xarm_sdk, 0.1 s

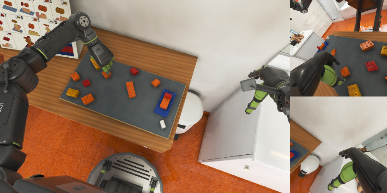R 488 -313 1064, 0 0 -100, 100 0 0, 96, tips 15 -12 123, 21 106 124, 4 106 125, -13 107 122, -28 104 102. L 536 232 821, 0 1 -100, 50 86 1, 26, tips 15 -18 124, 15 -75 126, 6 -43 74, -10 -40 66, -21 -39 59. Base. Camera 193 -85 1563, 34 12 -93, 32 -95 0
right.set_servo_cartesian([487.9, -313.3, 1063.7, -179.9, -0.1, 90.0])
right.set_gripper_position(850)
right.move_thumb(15.0, -11.9, 123.1)
right.move_index(21.1, 105.6, 124.2)
right.move_middle(3.9, 106.2, 125.3)
right.move_ring(-12.5, 106.7, 121.6)
right.move_little(-28.2, 104.3, 102.2)
left.set_servo_cartesian([536.5, 231.8, 820.6, 179.7, -0.1, 149.7])
left.set_gripper_position(230)
left.move_thumb(15.1, -18.4, 124.2)
left.move_index(15.3, -75.3, 125.6)
left.move_middle(6.1, -43.4, 74.0)
left.move_ring(-9.6, -40.0, 65.6)
left.move_little(-21.4, -38.8, 59.1)
base.move(0.0, 0.0, 0.0)

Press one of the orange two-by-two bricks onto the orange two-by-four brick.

right.set_servo_cartesian([487.9, -313.2, 1063.7, -179.9, -0.1, 90.0])
left.set_servo_cartesian([536.9, 231.0, 819.5, 179.7, -0.1, 149.7])
left.move_thumb(15.0, -18.7, 124.2)
left.move_index(15.3, -75.9, 124.9)
left.move_middle(5.9, -43.4, 74.0)
left.move_ring(-9.7, -39.6, 65.0)
left.move_little(-21.1, -38.8, 59.2)
base.move(-0.1, 0.2, 0.0)
